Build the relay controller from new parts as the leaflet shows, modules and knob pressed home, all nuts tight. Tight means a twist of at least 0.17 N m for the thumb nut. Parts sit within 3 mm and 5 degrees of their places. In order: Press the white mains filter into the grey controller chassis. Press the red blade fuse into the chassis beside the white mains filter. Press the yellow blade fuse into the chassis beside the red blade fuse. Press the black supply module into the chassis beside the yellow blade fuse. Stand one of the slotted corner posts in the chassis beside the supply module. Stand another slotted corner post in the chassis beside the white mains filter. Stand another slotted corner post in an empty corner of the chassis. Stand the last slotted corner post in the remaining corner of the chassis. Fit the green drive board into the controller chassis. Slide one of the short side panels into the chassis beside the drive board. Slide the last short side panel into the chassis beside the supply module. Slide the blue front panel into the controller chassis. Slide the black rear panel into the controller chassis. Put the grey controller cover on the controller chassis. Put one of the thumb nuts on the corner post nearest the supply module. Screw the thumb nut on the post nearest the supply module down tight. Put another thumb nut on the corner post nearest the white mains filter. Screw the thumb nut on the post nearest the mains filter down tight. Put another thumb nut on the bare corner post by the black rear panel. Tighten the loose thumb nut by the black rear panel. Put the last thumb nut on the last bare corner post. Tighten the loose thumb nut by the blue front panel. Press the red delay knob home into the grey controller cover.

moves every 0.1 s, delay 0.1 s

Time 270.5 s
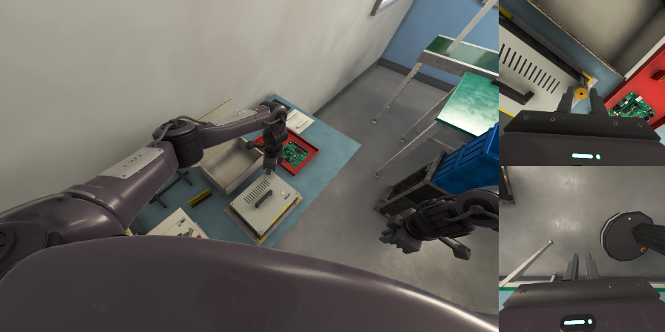C558 R610657278499600500436500423012e630553216 L521669350500600499501501600031e460582313 E510558

L499500499501447500500
L499499499501447500500
L498499498500447500500
L498499499500448500490
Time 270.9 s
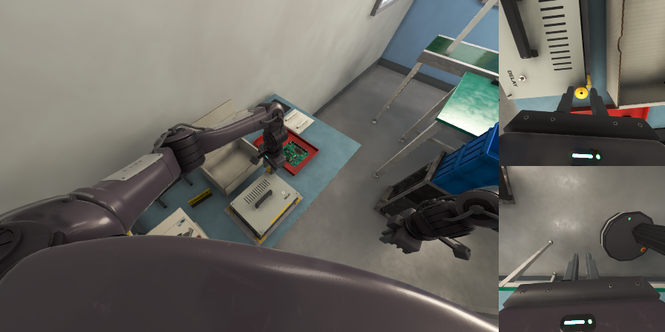C558 R610657278499600500436500423012e630553216 L521669349500600500428500569031e460586311 E510558

L499499499500448500500
L499500498500450499500
L499499499500467499500
L499499499500490500496
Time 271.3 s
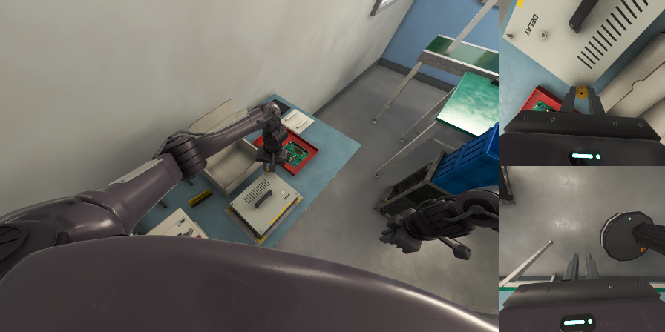C558 R610657278499600500436500423012e630553216 L521669349500600500400500509024e460589309 E510558

L499499499500520500500e503492504
L499499499500543500500
L499499499500553500500
L498499499500554500500
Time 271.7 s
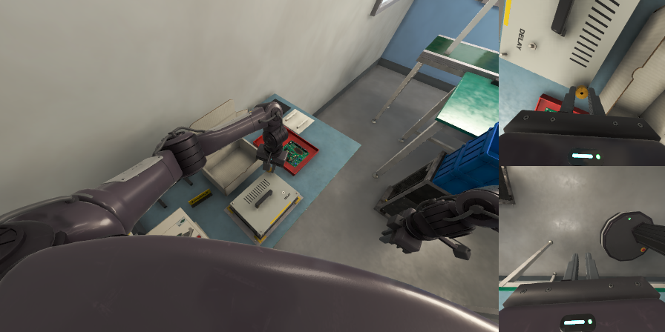C558 R610657278499600500437500423012e630553216 L521669349500600500418500558024e460586311 E510558

L498499499500554500500
L498499499500554500500
L498499499500555500500
L498499499500554500500
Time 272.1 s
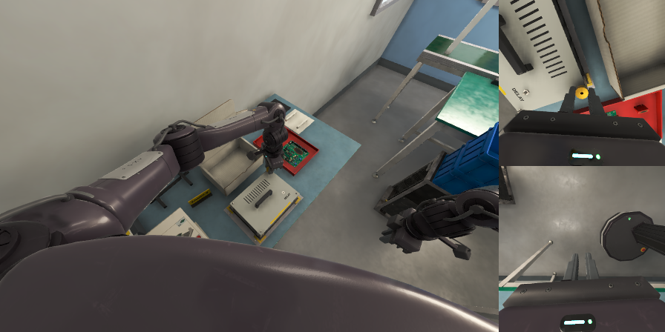C558 R610657278499600500436500423012e630553216 L521669349500600500488500599024e460582313 E510558

L498499499500554500500
L498499499500554500500
L498499499500554500500
L498499500500554500500
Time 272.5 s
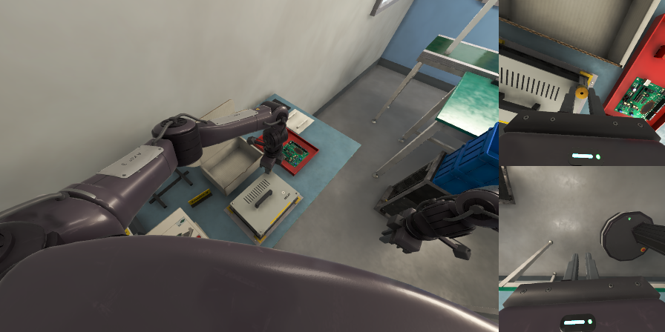C558 R610657278499600500436500423012e630553216 L521669349500600500565500576024e460579314 E510558

L498499500500554500500e505486504
L499499500500555500500
L499499500501555500500
L499499500501554500500
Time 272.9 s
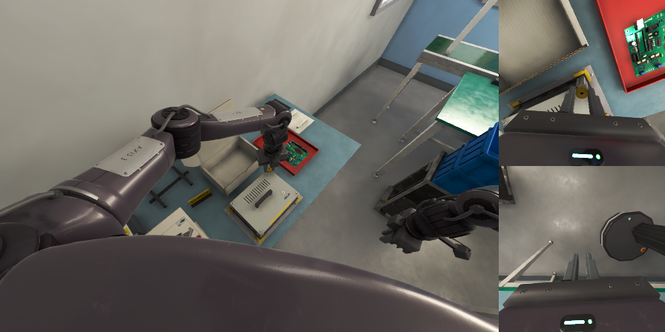C558 R610657278499600500436500423012e630553216 L521669350500600500600500503024e461573316 E510558

L499499500500554500500
L499499500500554500500
L499499500501554500500
L499499500501555499500
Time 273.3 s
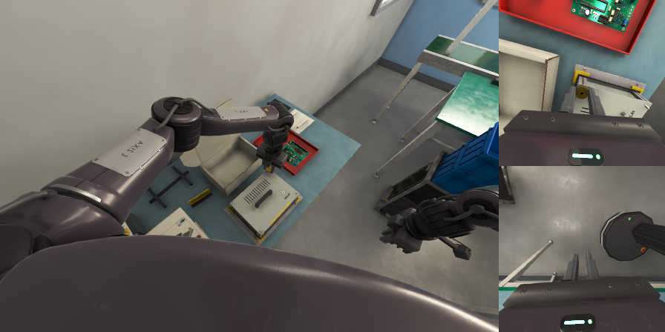C558 R610657278499600500436500423012e630553216 L521669350500600500570500428024e462568317 E510558

L499499500500555499500
L499499499500554500500
L499499499500554500500
L499499499500554500500
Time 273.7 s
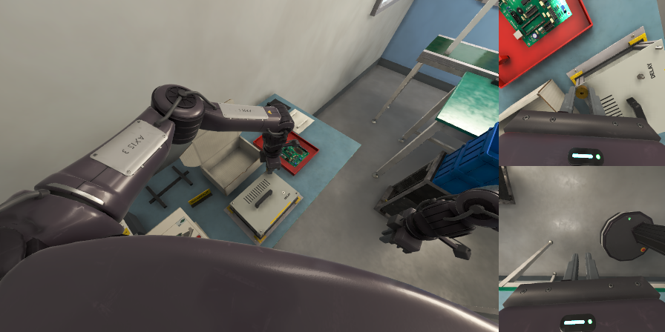C558 R610657278499600500436500423012e630553216 L521669349500600500494500400024e464562318 E510558

L499499499501554500500
L499499499501554500510
L499499499500554500507
L499499499500551500500
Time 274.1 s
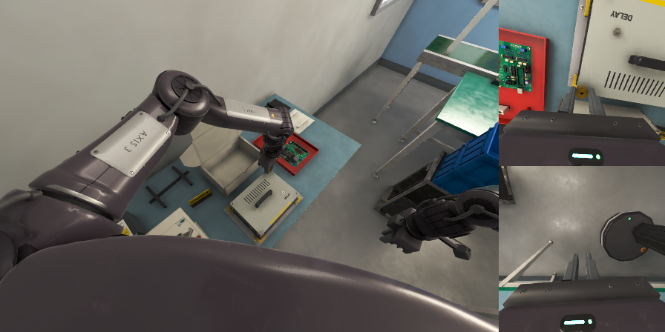C558 R610657278499600500436500423012e630553216 L521669349500600500422500437024e468556318 E510558

L499499499500532500500
hold
hold
L498499499
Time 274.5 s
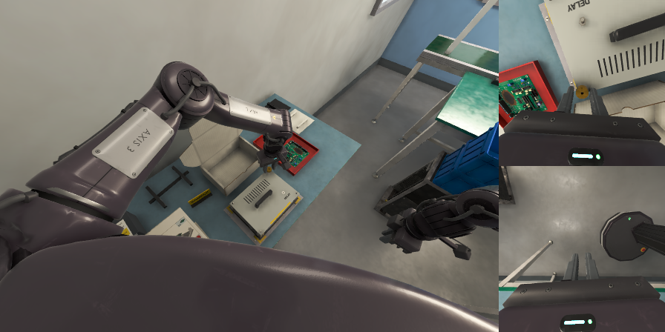C558 R610657278499600500436500423012e630553215 L521669349500600500408500461031e469553317 E510558

hold
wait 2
L499500499500493500500
L499500498500482500500
L499500498501467500500
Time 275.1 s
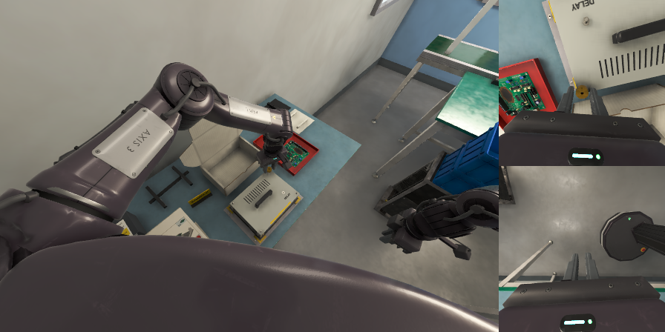C558 R610657278499600500436500423012e630553215 L521669349500600499414500450031e468554317 E510558

L499499500501455500500
L498499499500449500500
L498499499500448500500
L499500499500448500500
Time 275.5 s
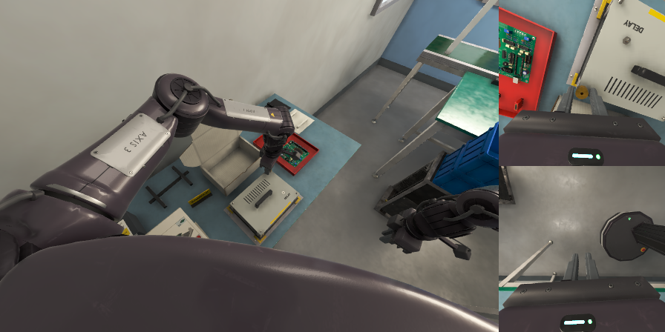C558 R610657278499600500436500423012e630553215 L521669349500600500470500405031e465560318 E510558

L499499499500448500500
L498499499501448500500
L499499499501449500500
L499500499500448500500
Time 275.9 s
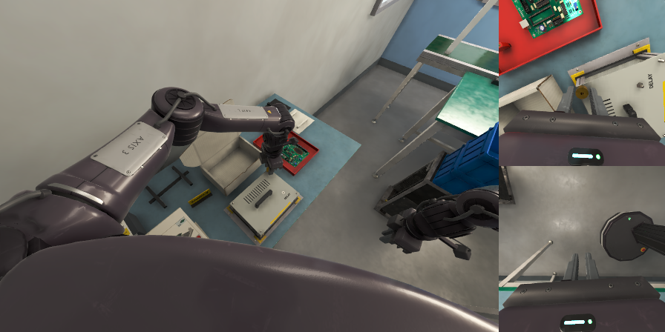C558 R610657278499600500436500423012e630553215 L521669349500600500547500412031e463566317 E510558

L498500499500448500500
L498499499500448500500
L499499499501448500500
L499499498501448500500
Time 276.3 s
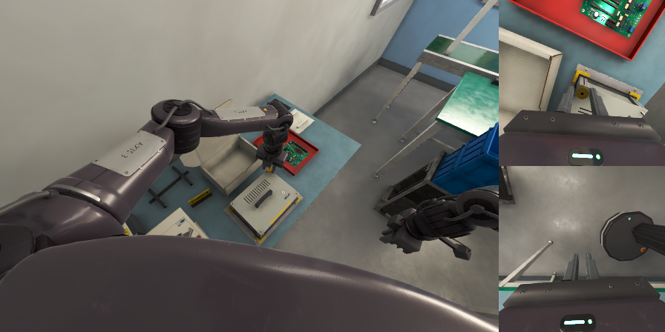C558 R610657278499600500436500423012e630553215 L521669349499600500596501473031e461572316 E510558

L499499498500448500500
L499499499500448500500
L499500499500448500500
L498499499500448500500
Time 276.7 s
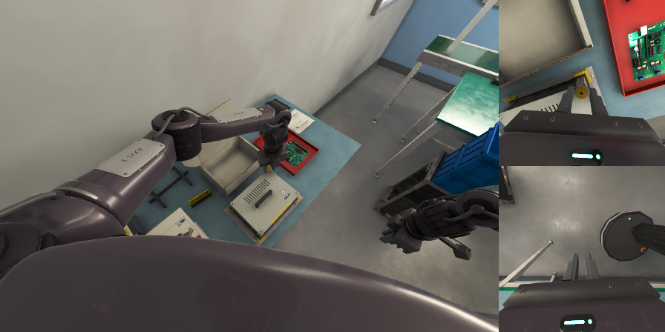C558 R610657278499600500436500423012e630553215 L521669349499600500586501550031e461577315 E510558

L498499499500448500500
L499499498500448500500
L499499499501448500500
L499500499501449500500
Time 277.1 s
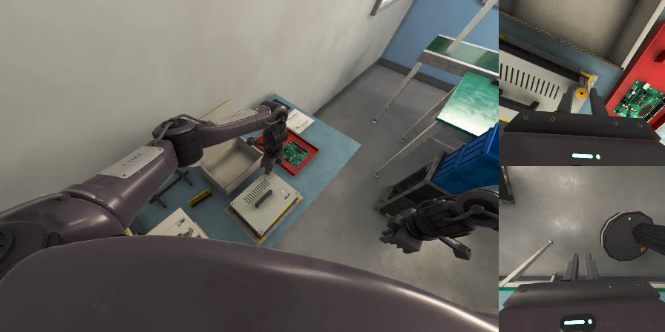C558 R610657278499600500436500423012e630553215 L521669349500600500524500597031e460581313 E510558

L499499499500448500500
L499499499500448500500
L499499498500448500500e502504496
L499499498500448499500
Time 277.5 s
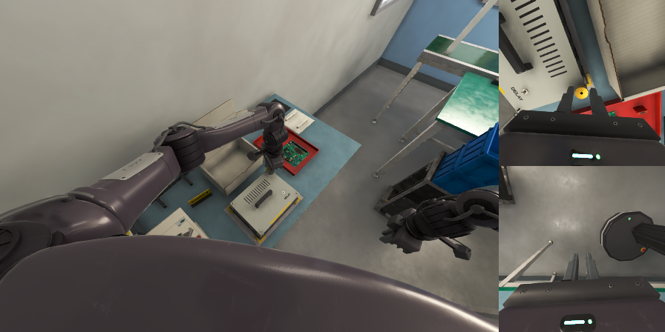C558 R610657278499600500436500423012e630553216 L521669349500600500448500585031e460585311 E510558

L498499499500448499490
L498500499500448500500
L499499499500451500500
L499499499500468500500
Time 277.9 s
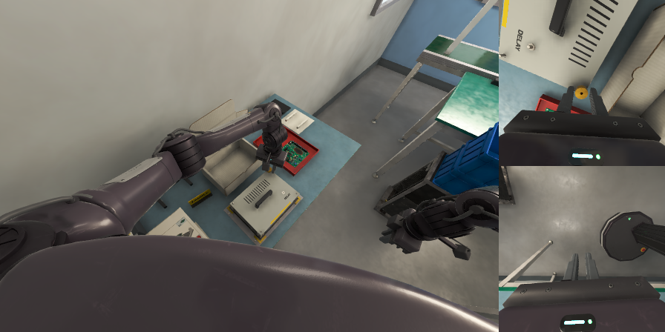C558 R610657278499600500436500423012e630553216 L521669349500600500403500524025e460588309 E510558

L499499499500491500500
L499499499500520500500
L499499499500543500495
L499499499500552500500
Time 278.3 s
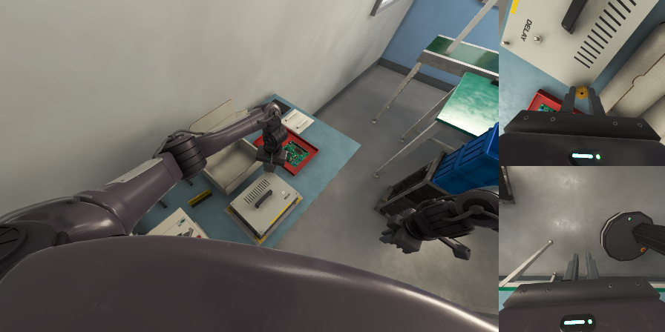C558 R610657278499600500436500423012e630553216 L521669349500600500411500545024e460587310 E510558

L499499499500554500500
L499499499500554500500
L499499499500554500500
L498499499500555500500
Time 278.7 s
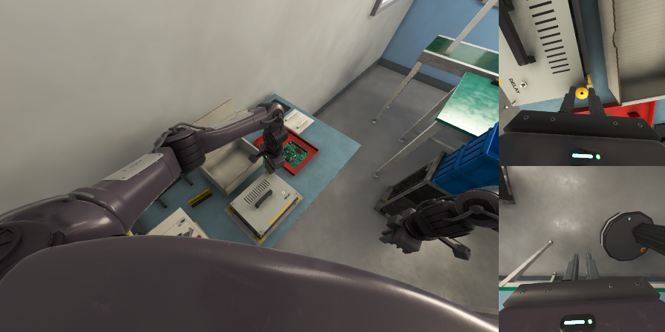C558 R610657278499600500436500423012e630553216 L521669349500600500472500596024e460584312 E510558

L498499499500555500500
L498499499500554500500e503488505
L499499499500554500500
L499499499500554500500
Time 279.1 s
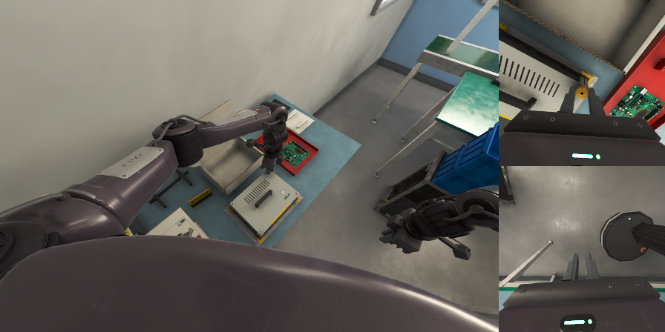C558 R610657278499600500436500423012e630553216 L521669349500600500553501585024e460579314 E510558

L499499499500554500500
L499499499500554500500
L499499499500555500500
L499499499500555500500
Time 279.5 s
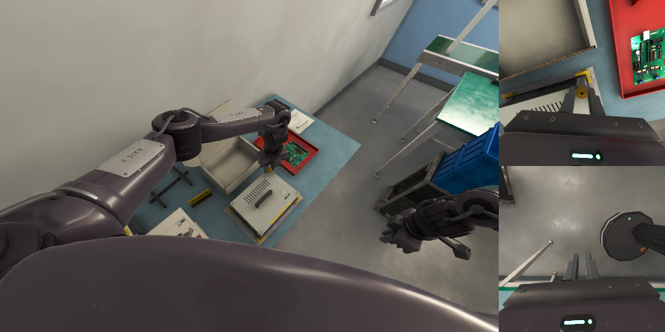C558 R610657278499600500436500423012e630553216 L521669349499600500598501518024e461575316 E510558

L499499499500554500500
L499499499500554500500
L499499499500554500500
L499499499500554499500
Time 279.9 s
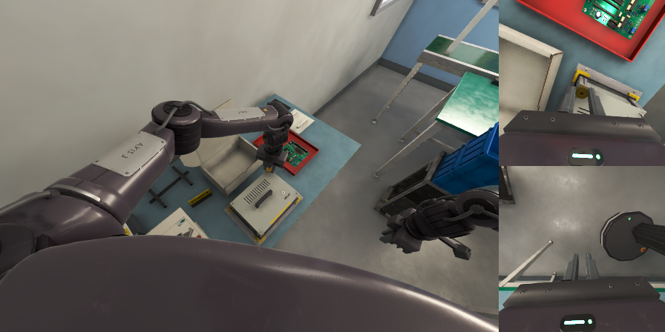C558 R610657278499600500436500423012e630553216 L521669349499600500580500440024e462570317 E510558

L499499499500554499500e506484502
L499499499500555500500
L499499499500555500500
L499499499500554500500
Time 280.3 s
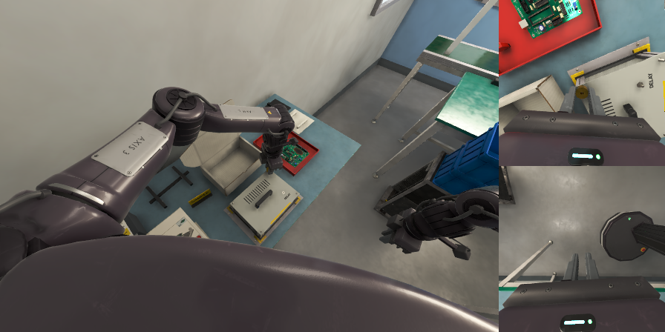C558 R610657278499600500436500423012e630553216 L521669349500600500508500400024e464563318 E510558

L499499499500554500500
L499499499500554500500
L499499499500554500510
L499499499500554500507
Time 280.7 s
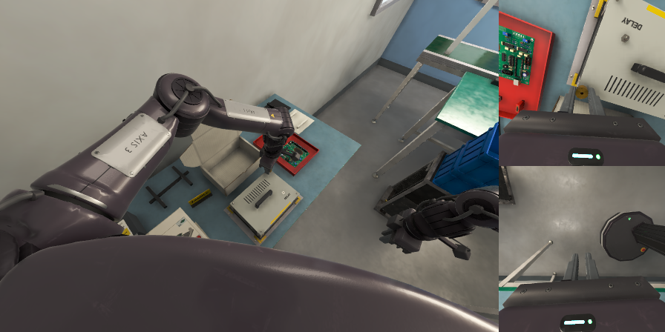C558 R610657278499600500436500423012e630553216 L521669349500600500432500427024e467557318 E510558

L499499499500550500500
L499499499500531500500
L498498499500511500500
hold
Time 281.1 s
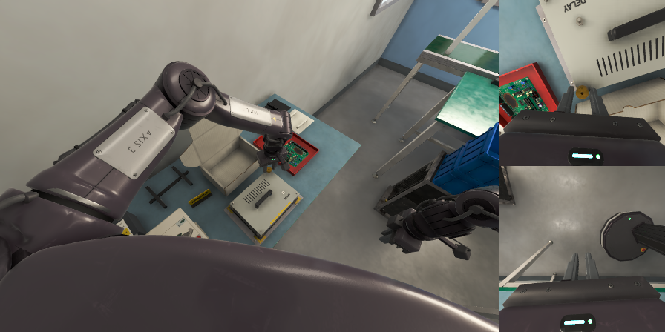C558 R609657278499600500436499423012e630553216 L521669349500600500405500467031e470553317 E510558

hold
hold
hold
L500500499500492500500
L500500499500482500500
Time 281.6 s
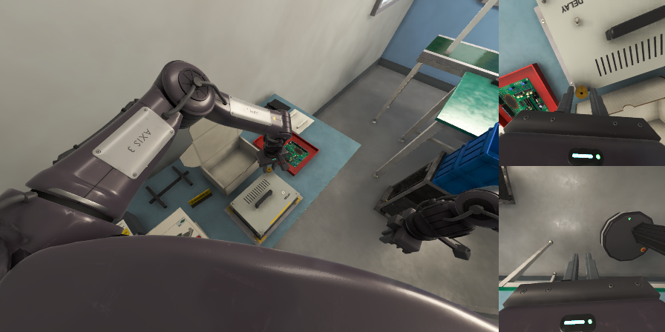C558 R610657278499600500436500423012e630553216 L521669349500600500406500466031e470553317 E510558

L499500499501467500500
L498500500501454500500
L498499500500448499500
L498499499500448499500
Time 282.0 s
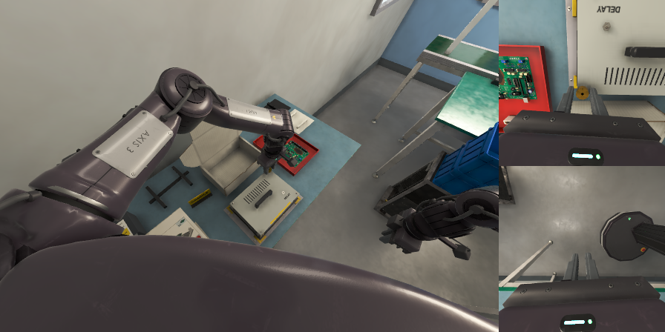C558 R610657278499600500436500423012e630553216 L521669350500600500439500421031e466558318 E510558

L498500499500448500500
L499500498500448500500
L499499498500447500500
L499499499500448500500
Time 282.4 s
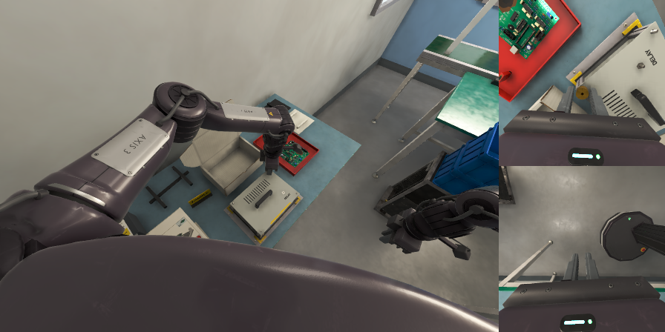C558 R610657278499600500436500423012e630553216 L521670349500600500515500401031e464565318 E510558

L498499499500448500500
L498499499500448500500
L499499499500448500500
L499499499500447500500
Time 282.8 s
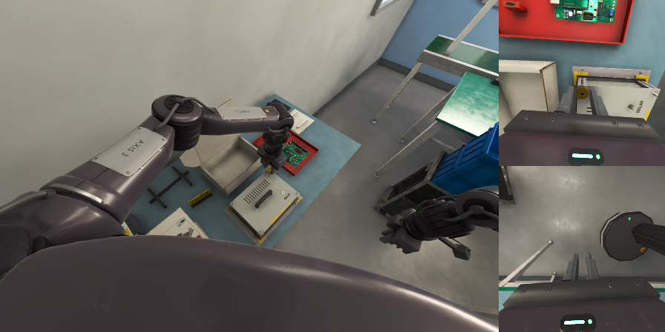C558 R610657278499600500436500423012e630553216 L521669349500600500581500442031e462570317 E510558

L499500498500448500500
L499500498500448500500
L499499499500447500500
L498499499500448500500
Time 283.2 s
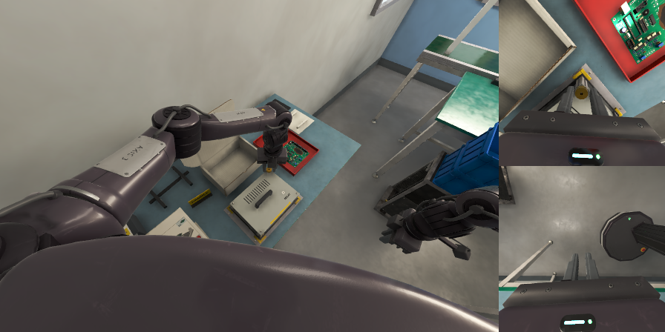C558 R610657278499600500436500423012e630553216 L521670349500600499598500519031e461576315 E510558

L498499499500448500500
L498499499500448500500
L499499499500447500500
L499499499500448500500
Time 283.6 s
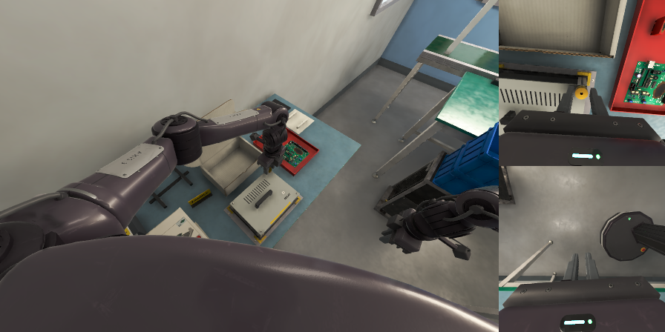C558 R610657278499600500436500423012e630553216 L521669350500600499555500584031e460580314 E510558

L499500498500448500500
L499500498500447501500
L499499499500447500500
L499499499500448500500
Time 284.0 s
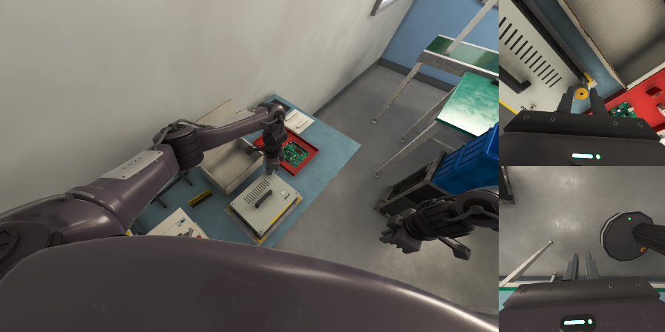C558 R610657278499600500436500423012e630553216 L521670349500600499477500597031e460584312 E510558

L498499499500448500500
L499499498500448500490
L499499499500448500500
L499499499500451500500
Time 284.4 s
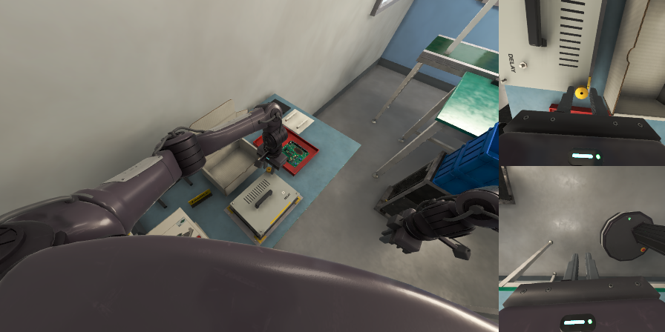C558 R610657278499600500436500423012e630553216 L521669349500600500414500551031e460588309 E510558

L499499499500468500500
L499499498500490500500
L499499498501519500500e501493504
L499499498500543500495
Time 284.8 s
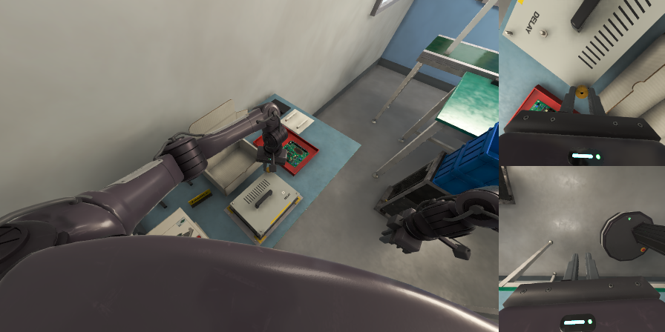C558 R610657278499600500436500423012e630553216 L521669349500600500402500520024e460588309 E510558

L499499499500553500500
L499499499500554500500
L499499499500554500500
L499499499500555500500
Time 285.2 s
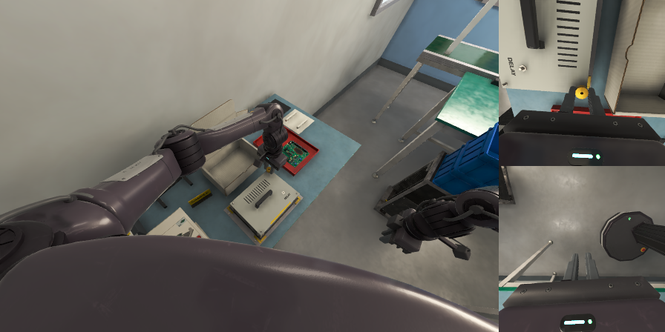C558 R610657278499600500436500423012e630553216 L521670349500600500446500584024e460584312 E510558

L499499499500555500500
L499499499500554500500
L499499499500554500500
L498499499500554500500
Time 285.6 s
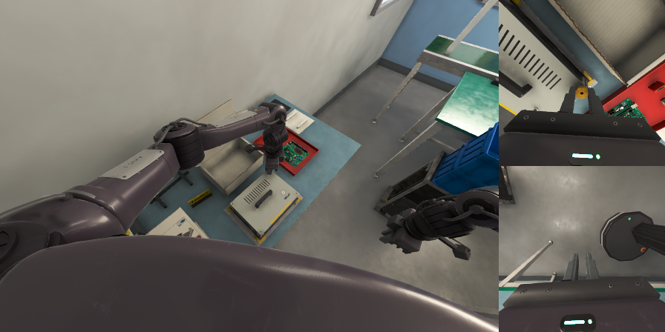C558 R610657278499600500436500423012e630553216 L521670349500600500526501597024e461581313 E510558

L498499499500554500500
L499499500500554500500
L499499500500554500500
L499499500500555500500
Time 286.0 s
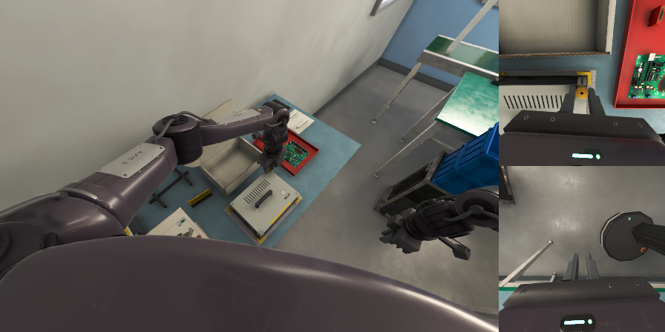C558 R610657278499600500436500423012e630553216 L521670349499600500589501546024e461576315 E510558

L499499500500555500500
L499499500500554500500
L499499500500554500500e505486502
L499499500501554499500
